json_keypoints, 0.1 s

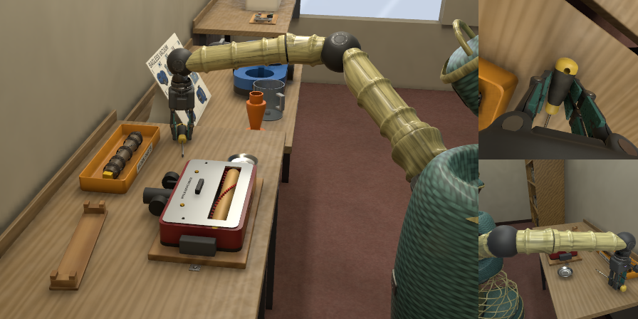R 794 -661 -25, 1 2 -100, -98 -21 -1, 35. Camera 432 1051 744, 9 -89 -44, -99 -11 2
{"arm": {"points": [793.5, -664.0, 95.4, 821.1, -655.6, -24.2, 767.8, -667.1, -24.9]}}

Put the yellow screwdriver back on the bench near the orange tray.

{"arm": {"points": [793.5, -663.6, 95.7, 826.4, -654.3, -23.9, 762.7, -668.1, -24.7]}}
